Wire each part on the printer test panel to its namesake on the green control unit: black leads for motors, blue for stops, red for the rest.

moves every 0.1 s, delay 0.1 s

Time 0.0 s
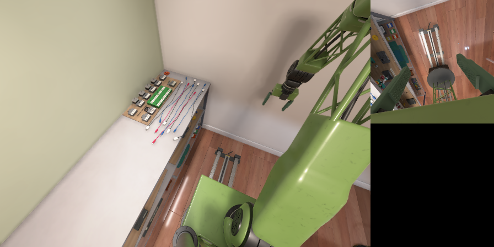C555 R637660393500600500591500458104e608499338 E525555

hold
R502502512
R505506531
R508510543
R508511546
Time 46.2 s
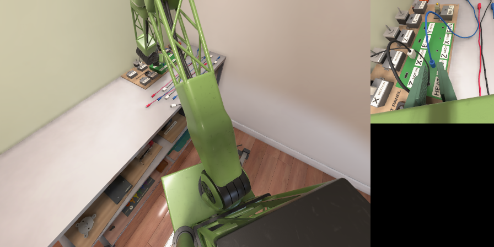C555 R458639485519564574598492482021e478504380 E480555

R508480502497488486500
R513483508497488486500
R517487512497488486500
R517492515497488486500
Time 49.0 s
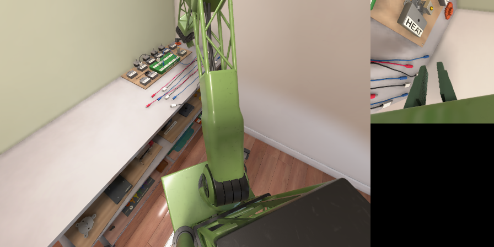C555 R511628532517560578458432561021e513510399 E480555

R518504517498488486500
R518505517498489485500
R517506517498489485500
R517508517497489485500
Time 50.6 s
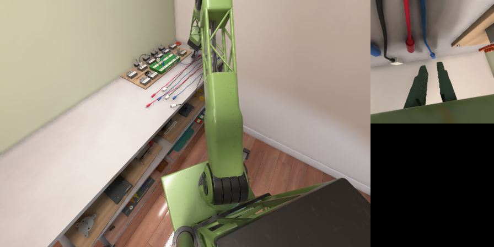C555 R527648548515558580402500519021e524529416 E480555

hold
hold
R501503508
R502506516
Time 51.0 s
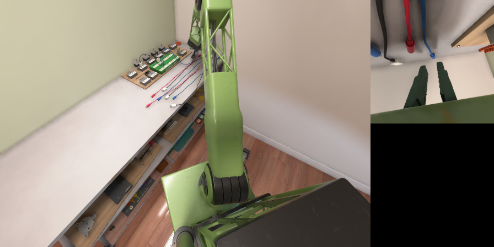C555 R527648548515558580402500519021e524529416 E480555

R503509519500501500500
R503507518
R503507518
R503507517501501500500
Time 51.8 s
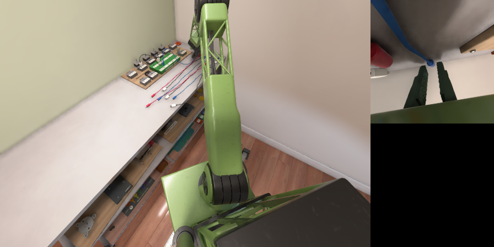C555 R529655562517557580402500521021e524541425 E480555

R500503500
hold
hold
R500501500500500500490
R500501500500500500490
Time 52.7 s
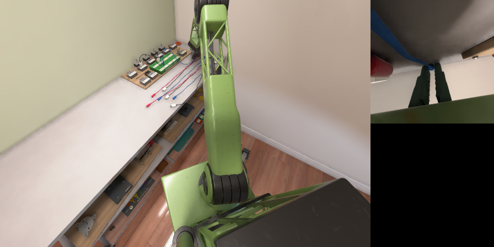C555 R529657562517557580402500521012e524543425 E480555

R500499500500501500500
R500495500502505502500
R500490500504509505500
R500485500504512507500
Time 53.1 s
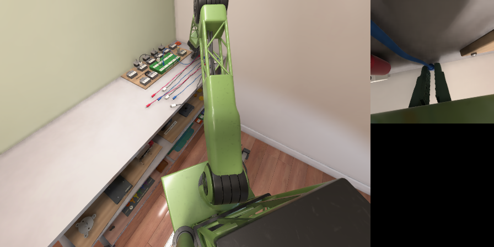C555 R529655562520556581403497525011e524543425 E480555

R501482500505515508500
R499481500505516508500
R497481500504516508500
R495481500503515509500
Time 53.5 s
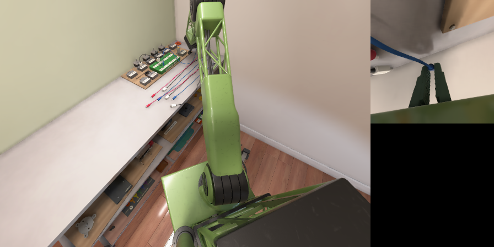C555 R529647562531553579412483545011e520540423 E480555

R493482501503515509500
R489484501502516509500
R486487501502516510500
R484490501501515510500
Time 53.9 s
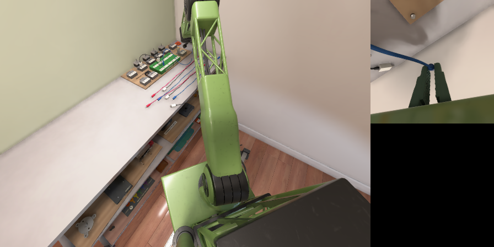C555 R525640562541556572429470563011e514539422 E480555

R482493502501515510500
R481495502500515511500
R481497502499514512500
R480497502499513512500
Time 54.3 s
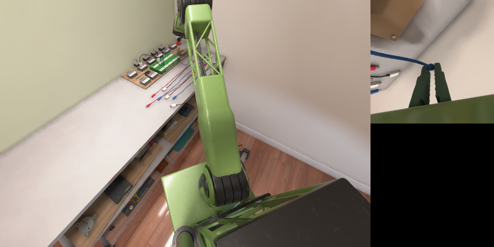C555 R517637563547563563451459577011e507542423 E480555

R480498502499513512500
R480498502498513513500
R479500502498512514500
R479500502497511514500
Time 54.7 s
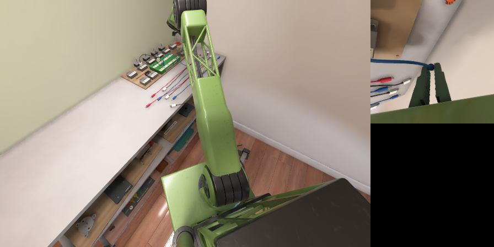C555 R509636564545573552476454586011e503547425 E480555

R479499502497510515500
R479501502497509515500
R479501502497509515500
R479501502496508516500
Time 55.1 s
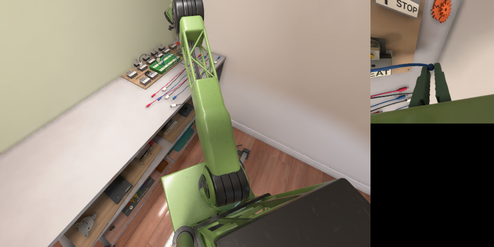C555 R500636564536583543497455589011e501553428 E480555

R479501502496508517500
R479502503496507517500
R478501503496505517500
R478502502496505518500
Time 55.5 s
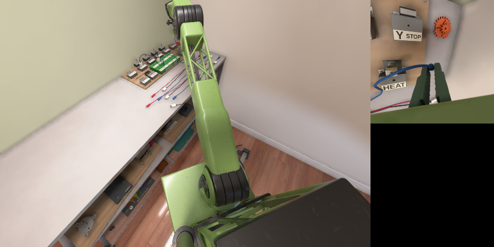C555 R489636565517593534521463591011e502560432 E480555

R478502502497504518500
R479502503497503518500
R479503503497503518500
R479505503497502519500
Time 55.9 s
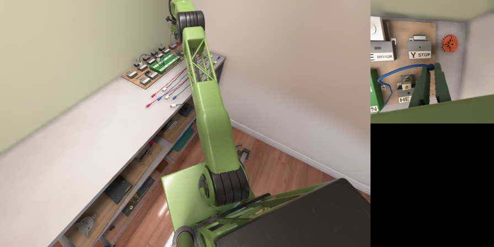C555 R479637566493596529535475591011e505566435 E480555

R479504502497501519500
R482506502498501519500
R485510502498500518500
R491509501499499517500
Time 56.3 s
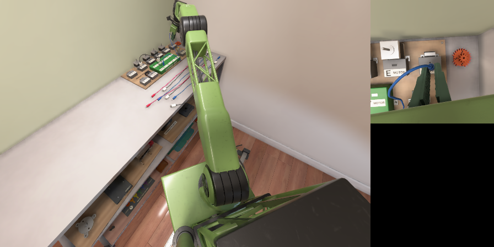C555 R470640567467591525541490590011e508571437 E480555

R495510500499499516500
R499506500499500512500
R501504500500500507500
hold
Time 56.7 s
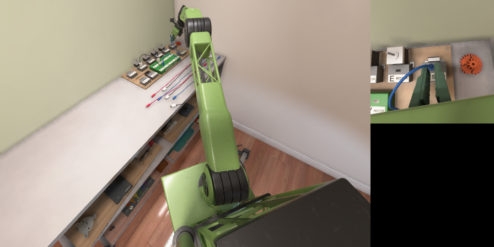C555 R468643568449583524542499591011e514574439 E480555

hold
R500501500
hold
hold
R500503500499500501500
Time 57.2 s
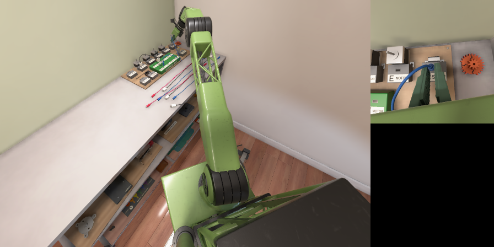C555 R468643568448582524542499591011e515573439 E480555

R500505499
R501507499
R500506499
R500508500
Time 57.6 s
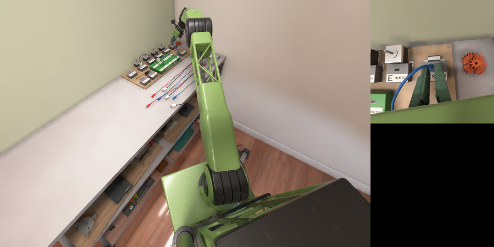C555 R469645567447582523542501591011e515574439 E480555

R500510500
R500511500
R499512500499500499500
R499514500
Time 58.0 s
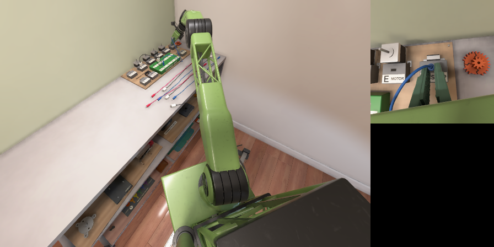C555 R468648567447582524542500591011e515575440 E480555

R499515500
R500514500
R500513500
R500507500
R500501500
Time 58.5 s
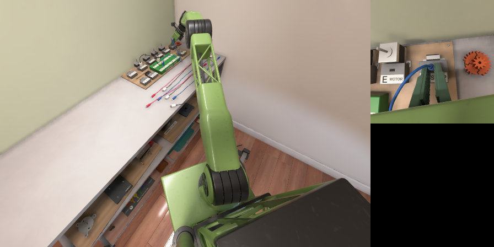C555 R468649568447581524542500591011e515576440 E480555

R500500500
R500500500500500500500
hold
hold
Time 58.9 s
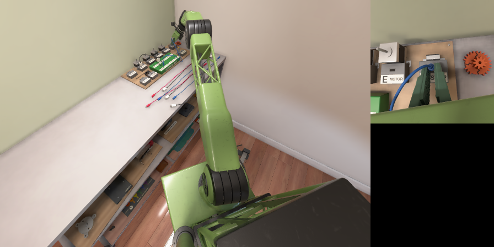C555 R468649567448582523542501591011e515576440 E480555

R501500500500500500510
hold
hold
hold
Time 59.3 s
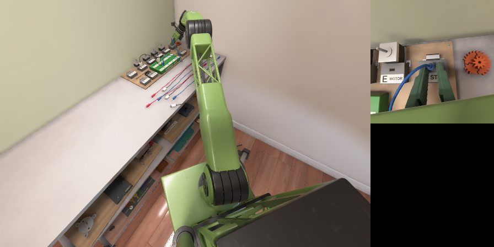C555 R469649567447582523542501591022e515576440 E480555

R501498499
R505490497
R510481496501499499500
R510479496504497496500
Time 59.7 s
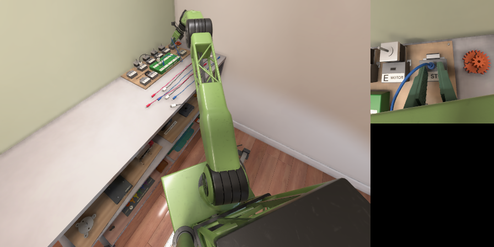C555 R469647567447582523542501591021e516574439 E480555

R507483497508496493500
R506482497510494491500
R509478496512493489500
R514479493512493487500
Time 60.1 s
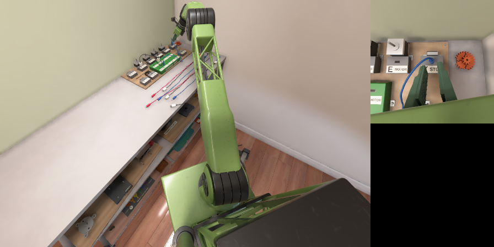C555 R473639565453584529535488593021e516562435 E480555

R517480489511493486500
R521486487511493486500
R523490485511492486500
R524492484510492485500
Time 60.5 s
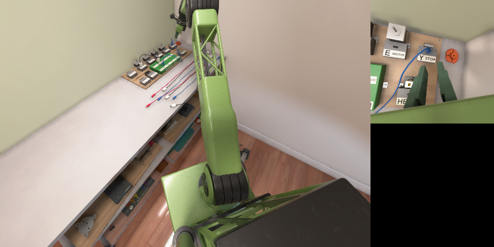C555 R480631561466585540520465592021e516545426 E480555

R523495483509493485500
R523496483508493485500
R524497483508493484500
R524499483508493484500
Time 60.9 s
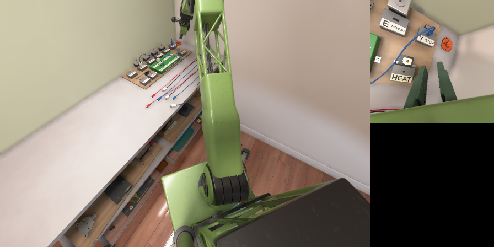C555 R489628555478585548503451587021e517530417 E480555

R523499483507493484500
R524500483506493483500
R524501483505493483500
R521501485504494485500
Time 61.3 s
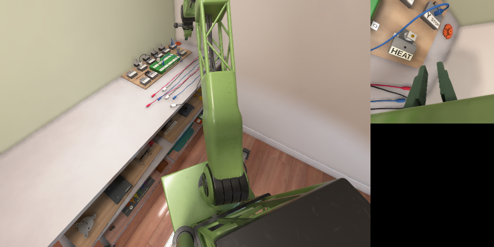C555 R500627547493582556480444580021e517521409 E480555

R518501487504495487500
R516502489503496488500
R515502489503497489500
R515503490502497489500
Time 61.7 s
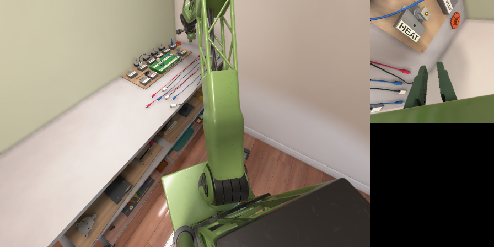C555 R510628540506578562459445573021e518516405 E480555

R514503491502496489500
R514504490502496489500
R514505490502497489500
R514506490502497489500
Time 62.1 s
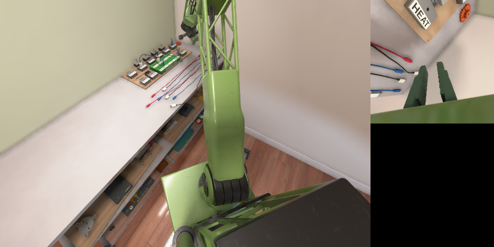C555 R516630536515574565447450569021e518513402 E480555

R514509490501496487500
R514513490501496485500
R513518491501496484500
R511522493501496483500
